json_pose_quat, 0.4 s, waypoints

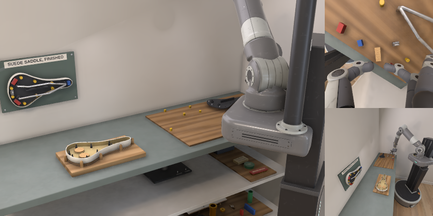R 168 -504 59, 0 0 -100, 6 -100 0, 24, tips 0 -24 158, 30 123 159, 0 22 160, -30 125 157. Base. Camera -241 1350 803, 42 -83 -37, -89 -46 -1
{"arm": {"position": [0.168, -0.504, 0.059], "rotation": [0.000, -1.000, -0.028, 0.000], "gripper": 0.024, "thumb": [0.000, -0.024, 0.158], "index": [0.030, 0.123, 0.159], "middle": [0.000, 0.022, 0.160], "ring": [-0.030, 0.125, 0.157]}, "base": [0.000, 0.000, 0.000]}

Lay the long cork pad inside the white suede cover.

{"arm": {"position": [0.164, -0.504, 0.017], "gripper": 0.023, "thumb": [0.000, -0.024, 0.157], "index": [0.030, 0.125, 0.157], "middle": [0.000, 0.023, 0.160]}, "base": [0.000, 0.000, 0.001]}
